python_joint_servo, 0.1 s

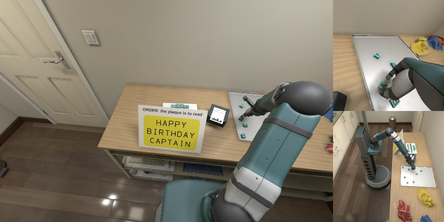R joints 29 43 97 11 33, 608 -266 44, 11 32 -94, 55 -81 -21, 17, tips 15 24 124, 15 70 126, 6 43 74. Torso joints 620. Base. Camera 16 182 747, 63 7 -77, 12 -99 0
arm.servo_j([0.504, 0.745, 1.699, 0.197, 0.581])
arm.gripper.move(0.017)
arm.move_thumb(0.015, 0.024, 0.124)
arm.move_index(0.015, 0.070, 0.126)
arm.move_middle(0.006, 0.043, 0.074)
torso.move(0.620)
base.move(0.000, 0.000, 0.000)

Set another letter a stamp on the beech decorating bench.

arm.servo_j([0.504, 0.743, 1.726, 0.146, 0.593])
arm.move_thumb(0.015, 0.025, 0.124)
